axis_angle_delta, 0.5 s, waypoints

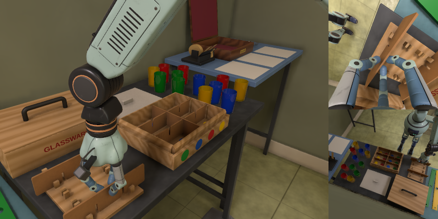R 473 209 65, 0 0 -100, 100 6 0, 16, tips 0 -16 147, 13 8 147, -15 9 146. Base. Camera 90 420 482, 63 -63 -46, -70 -72 3

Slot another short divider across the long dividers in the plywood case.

gripper: 0.3; thumb: 0.0 0.4 -0.1; index: -0.5 -0.3 0.0; middle: 0.8 -0.4 0.0
